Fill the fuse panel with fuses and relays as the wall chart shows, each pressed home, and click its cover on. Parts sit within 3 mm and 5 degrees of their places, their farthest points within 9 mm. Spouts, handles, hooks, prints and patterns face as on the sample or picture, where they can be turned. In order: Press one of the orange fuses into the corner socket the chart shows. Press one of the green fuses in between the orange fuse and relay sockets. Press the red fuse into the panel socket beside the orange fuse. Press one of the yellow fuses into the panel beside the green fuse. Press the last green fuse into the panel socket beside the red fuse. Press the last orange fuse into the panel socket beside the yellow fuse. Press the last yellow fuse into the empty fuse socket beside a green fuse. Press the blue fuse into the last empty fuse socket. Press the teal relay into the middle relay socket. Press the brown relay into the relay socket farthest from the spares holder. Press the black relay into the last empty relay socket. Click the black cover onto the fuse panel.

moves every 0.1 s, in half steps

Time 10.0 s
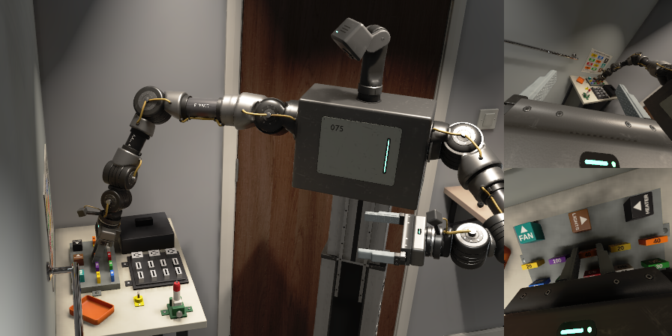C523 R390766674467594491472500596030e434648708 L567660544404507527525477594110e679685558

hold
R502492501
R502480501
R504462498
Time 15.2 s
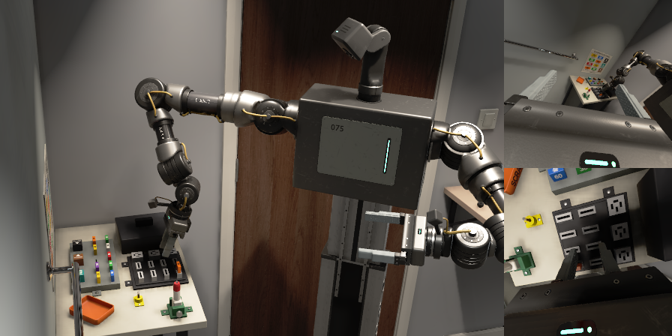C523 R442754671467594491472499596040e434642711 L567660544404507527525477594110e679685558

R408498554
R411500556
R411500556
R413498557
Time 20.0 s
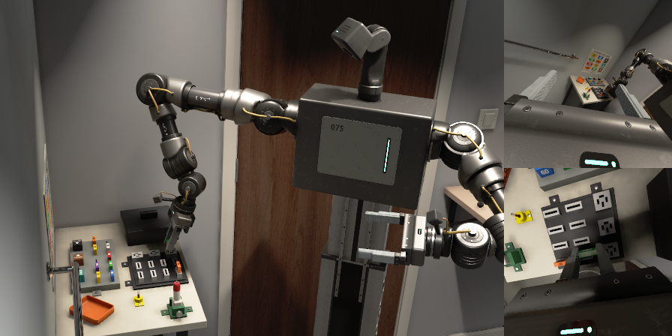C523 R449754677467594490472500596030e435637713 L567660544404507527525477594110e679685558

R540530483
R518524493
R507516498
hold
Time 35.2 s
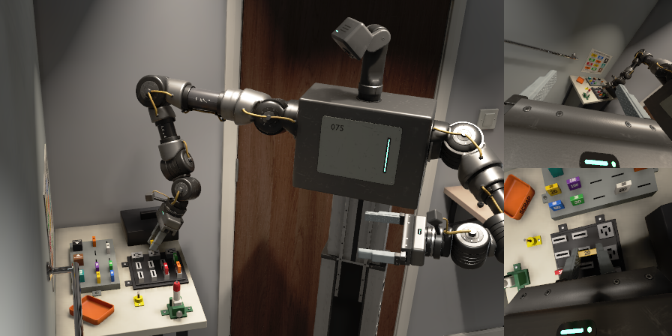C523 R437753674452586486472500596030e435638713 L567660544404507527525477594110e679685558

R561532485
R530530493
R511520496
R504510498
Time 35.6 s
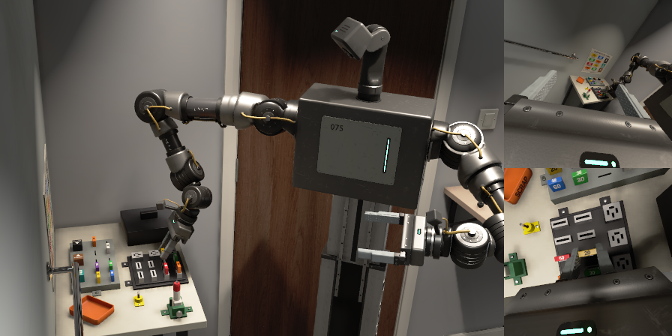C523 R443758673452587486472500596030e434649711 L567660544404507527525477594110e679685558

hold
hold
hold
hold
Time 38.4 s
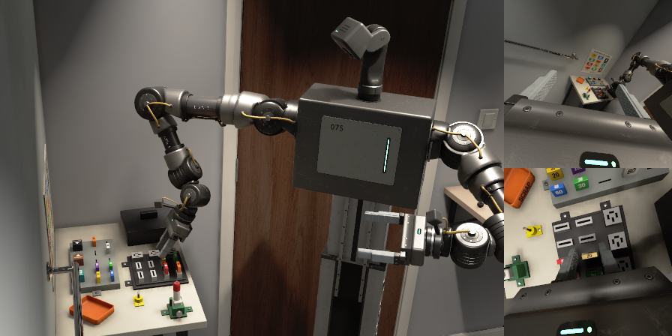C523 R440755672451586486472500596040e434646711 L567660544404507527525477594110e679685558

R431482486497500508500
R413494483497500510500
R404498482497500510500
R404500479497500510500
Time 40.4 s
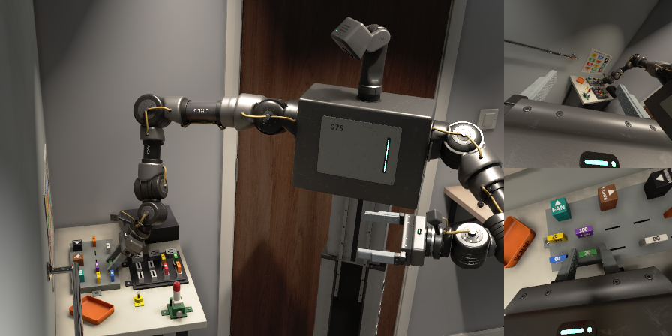C523 R403765664440578482472500596040e434652708 L567660544404507527525477594110e679685558

hold
hold
R502498501502500501460
hold
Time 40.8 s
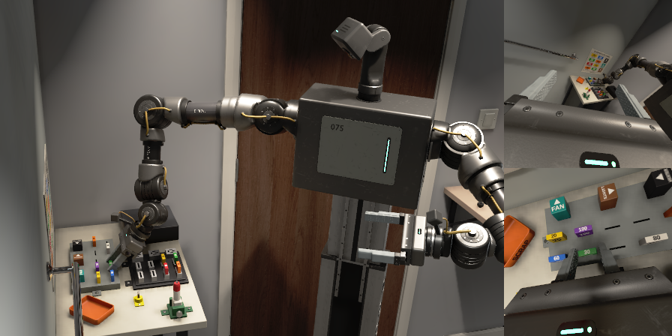C523 R403765664439578483472499596039e434653708 L567660544404507527525477594110e679685558

hold
hold
R500498500
R500488500
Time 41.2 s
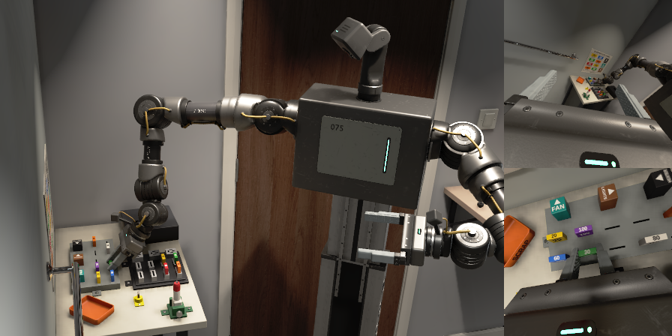C523 R403765664439578483472499596030e434653708 L567660544404507527525477594110e679685558

R501472498
R507452498
R518440496
R547442490
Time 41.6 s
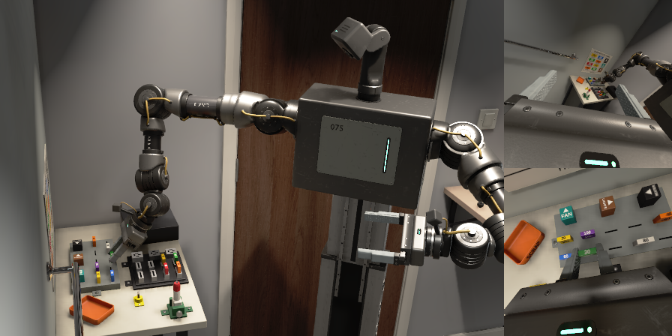C523 R406755663439578483472500596030e434646710 L567660544404507527525477594110e679685558

R579452484
R600474479
R604496477
R598518478
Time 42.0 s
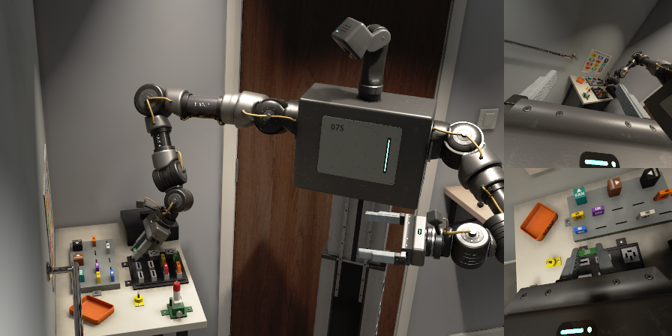C523 R426751659439578483472499596030e434646710 L567660544404507527525477594110e679685558

R587528480498498499500
R562532486
R534528495500500500500
R512520497
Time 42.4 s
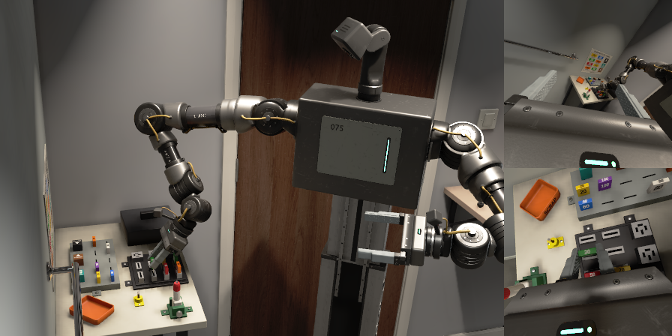C523 R437757657440578483472500596030e434658707 L567660544404507527525477594110e679685558

R503512500
hold
hold
hold
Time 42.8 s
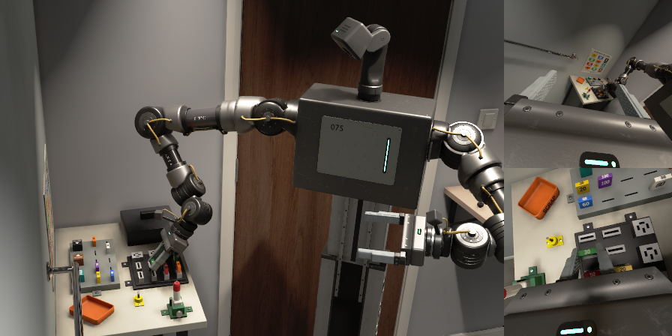C523 R437758657440578483472500596030e435661707 L567660544404507527525477594110e679685558

R500502500499500502500
R500506500
R500510500499500502500
R500514497
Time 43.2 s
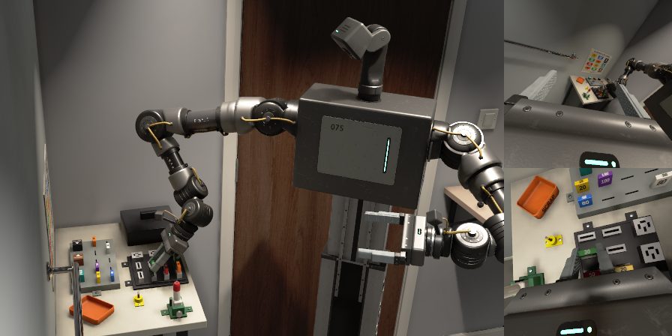C523 R437760657439578482472500596030e435663707 L567660544404507527525477594110e679685558

R498520499
R498526499
R496530499e500514490
R493528500
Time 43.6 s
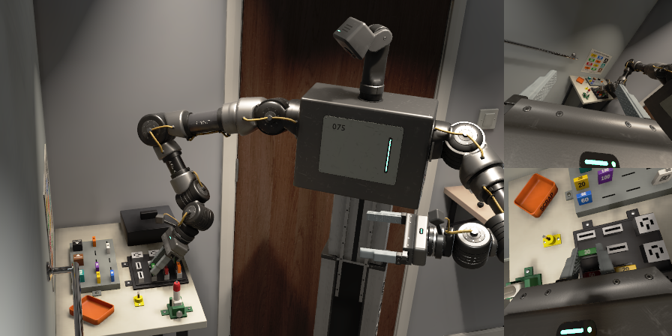C523 R437762657438577482473500596030e436666706 L568660545404507527525478594110e679685558

R491530498
R491530498
R491526498
hold
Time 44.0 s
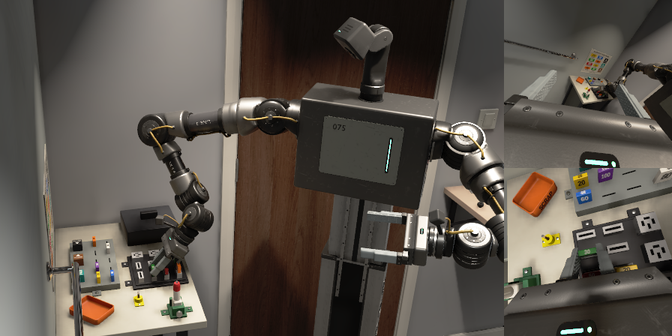C523 R437763657438577482473500596030e436667705 L569660545404507527525478594110e679685558

hold
hold
R496514499
R499504502500500497510
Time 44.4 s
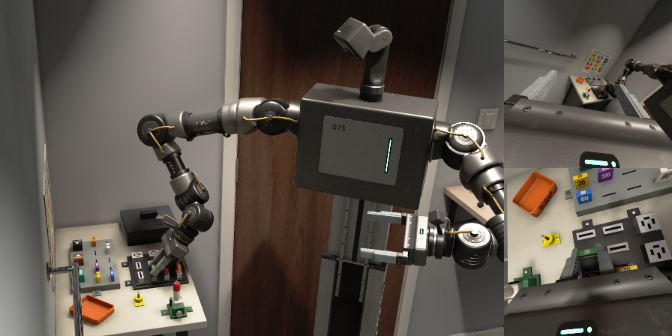C523 R437763657439577482472500596030e436667705 L568660545404507527525478594110e679685558

R499502502
hold
hold
R504494501
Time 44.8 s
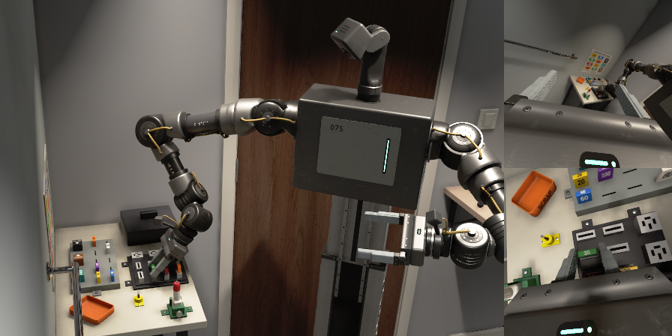C523 R437763657439577482473500596040e436667705 L567660544404507527525477594110e679685558

R503484500
R500474500
R492462504
R483458513501498498500
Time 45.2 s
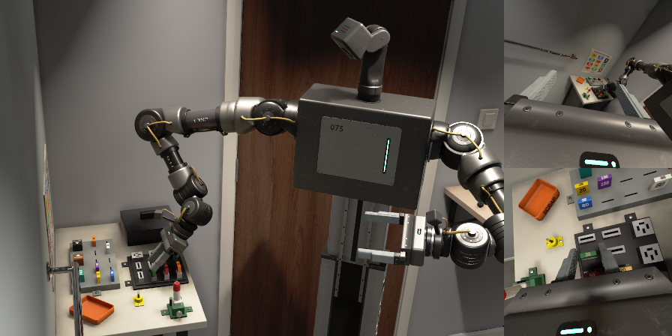C523 R436757657439577482472500596040e435662706 L567660544404507527525477594110e679685558

R459468532502498497500
R438482551502500494500
R420494568503502492500
R415500571503500492500
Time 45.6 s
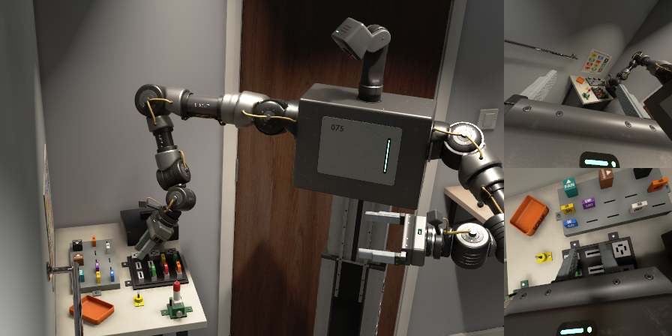C523 R423754668442580483472500596040e434645711 L567660544404507527525477594110e679685558

R409500572503500492500
R411498571503500492500
R412498569503500492500
R413500570502500494500
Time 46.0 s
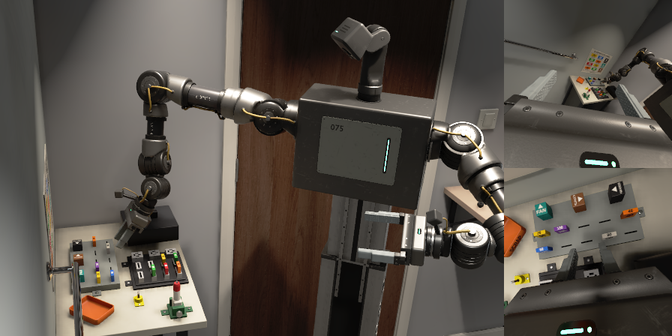C523 R405754682446583485472500596040e436634713 L567660544404507527525477594110e679685558

R412500569502500494500
R413502567502500491500
R420512565
R429520559502500494500
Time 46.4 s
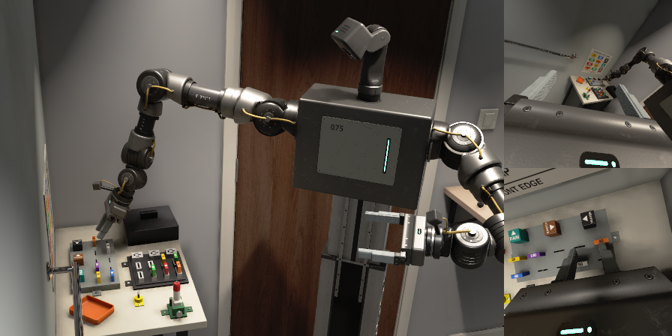C523 R388755696451586485472500596040e436633714 L567660544404507527525477594110e679685558

R453526537
R476524519
R494518505
R499508502
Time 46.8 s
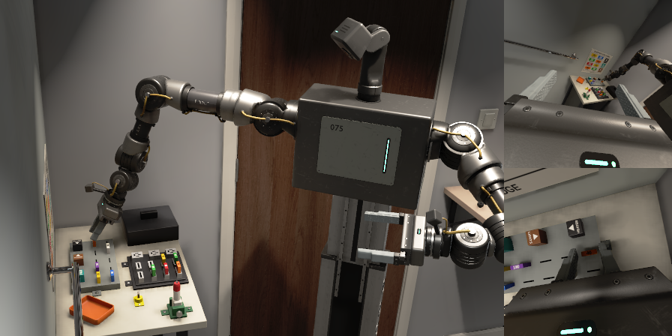C523 R382759700452586486472500596040e435639713 L567660544404507527525477594110e679685558

hold
hold
hold
R500518500
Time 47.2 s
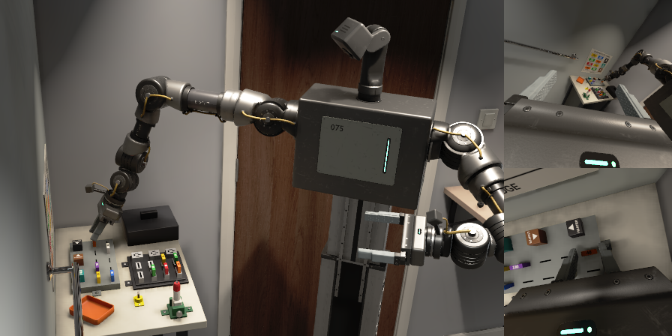C523 R383760700451586486472500596040e435639713 L567660544404507527525477594110e679685558

R500532500501502498500
R501534498
R498522499500500500500
hold
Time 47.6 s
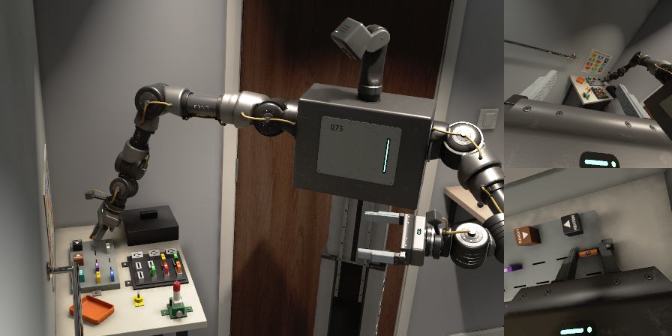C523 R382766700452587486472500596040e435645712 L567660544404507527525477594110e679685558

R502502501
hold
R501500498500500500460
R500500500
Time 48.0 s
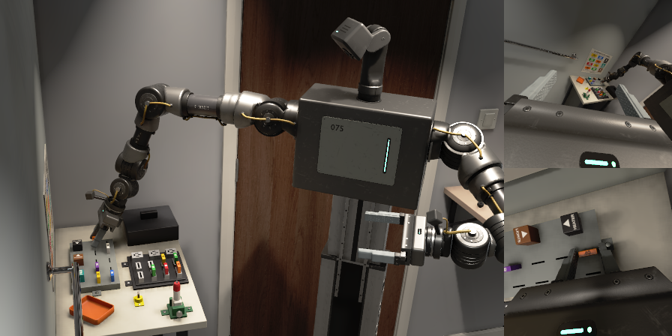C523 R383766700452587486472500596040e435645712 L567660544404507527525477594110e679685558

hold
hold
hold
hold
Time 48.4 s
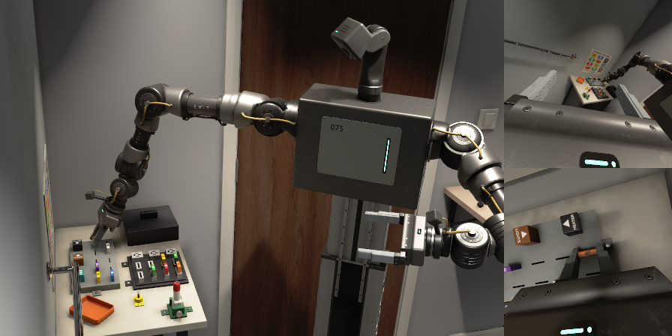C523 R383766700452587486472500596030e435645712 L567660544404507527525477594110e679685558

hold
hold
R500492500
R500480500
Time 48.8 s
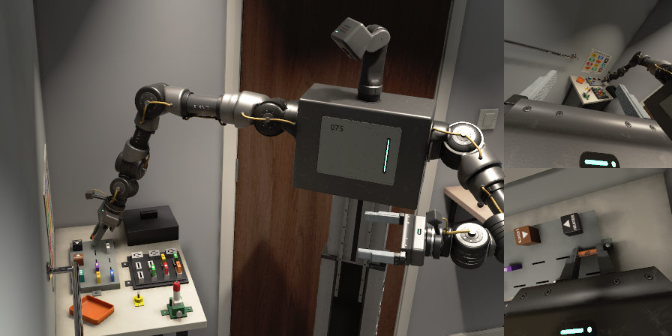C523 R383765700452587486472500596030e435645712 L567660544404507527525477594110e679685558

R504462498
R512446494
R530440483
R558444466e513436517
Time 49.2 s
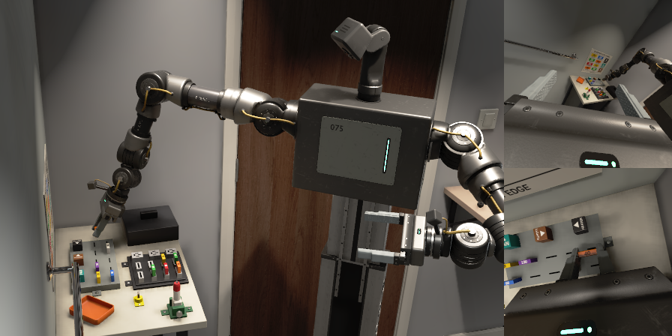C523 R387754697452587486472500596030e436635713 L567660544404507527525477594110e679685558

R581460451
R595480446
R602494443
R600500439
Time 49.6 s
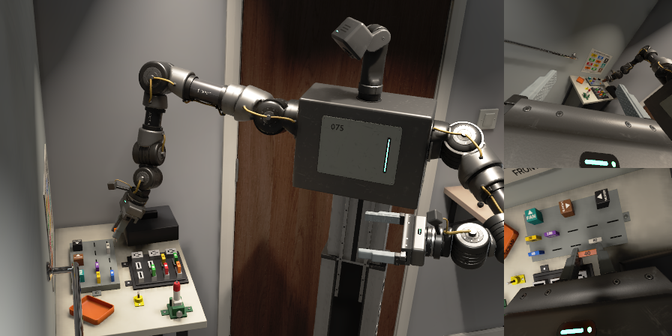C523 R406750686452586487472500596030e437628715 L567660544404507527525477594110e679685558

R600504439
R601506440
R596514444
R588526448
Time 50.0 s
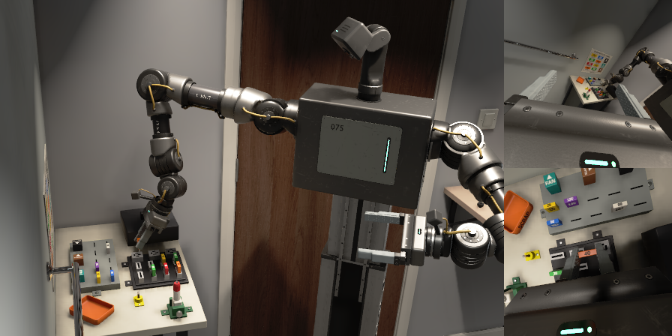C523 R426752674452587486472500596030e436634713 L567660544404507527525477594110e679685558

R567532460
R541530475
R518524489
R507516498
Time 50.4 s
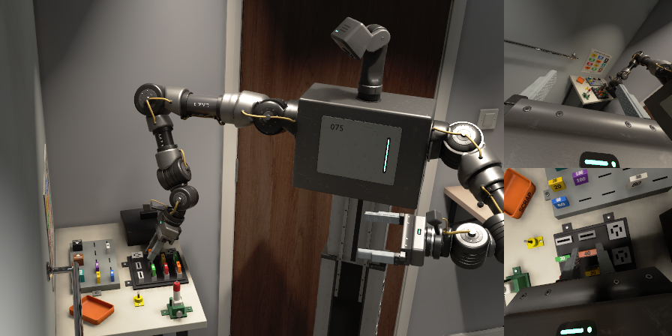C523 R434758670452587486472500596030e434644711 L567660544404507527525477594110e679685558

hold
hold
hold
hold
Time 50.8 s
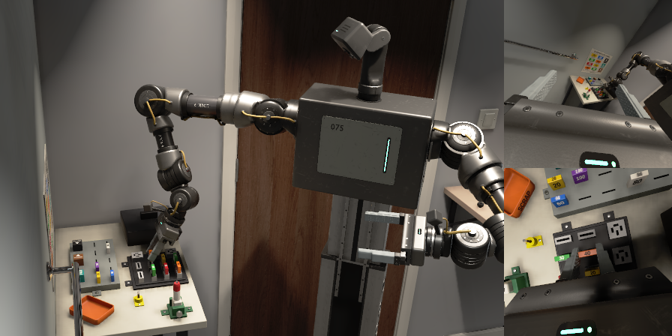C523 R434758670452587486472500596030e434645710 L567660544404507527525477594110e679685558

R499504502
R499508502
R502512501
R500514500
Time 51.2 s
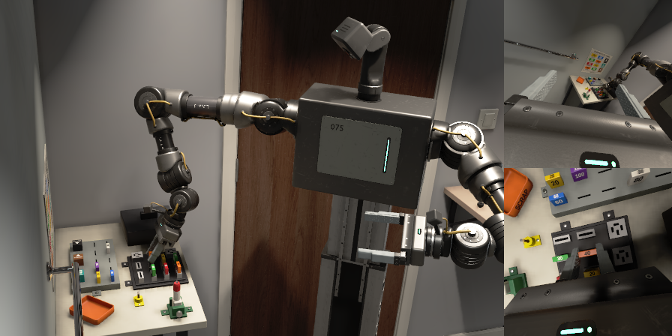C523 R434760670452587486472500596030e434647710 L567660544404507527525477594110e679685558

R500520500
R500526500
R498528499
R496528499
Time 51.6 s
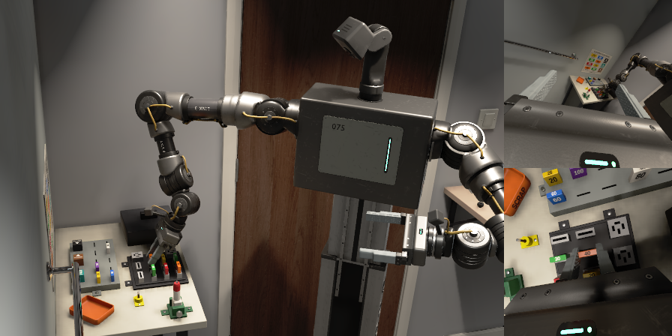C523 R434762670451586486473500596030e434649710 L568660544404507527525478594110e679685558

R494530498
R494528498
hold
hold
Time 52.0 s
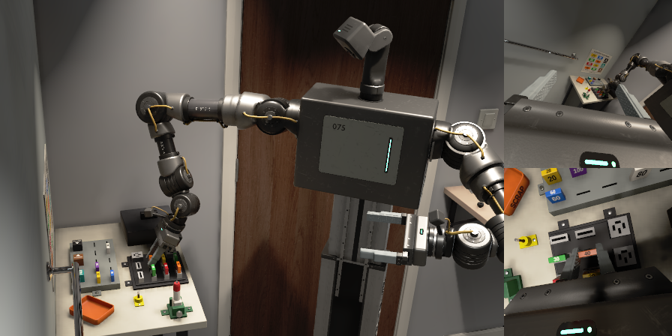C523 R434763670451586486473500596030e434650709 L568660544404507527525478594110e679685558

R497514500
R500504500500498497510
R500502500
hold
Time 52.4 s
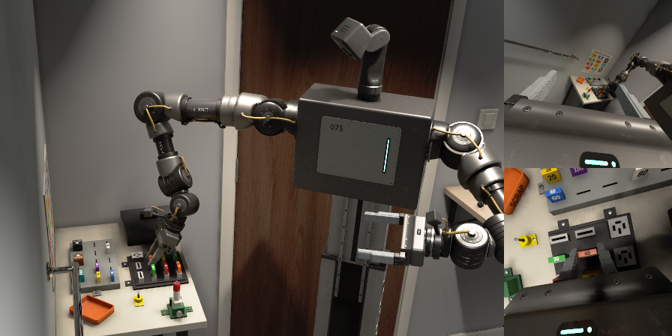C523 R434764670452586486472500596040e434650710 L567660544404507527525477594110e679685558

R500502500500500500500
R503496500
R503484500
R498472499
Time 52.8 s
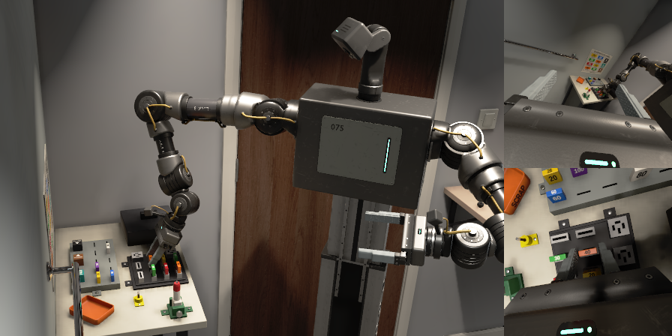C523 R434762670452586486472500596040e434649710 L567660544404507527525477594110e679685558

R491460496
R483456490499500502500
R461466479498500506500
R439480462498500509500
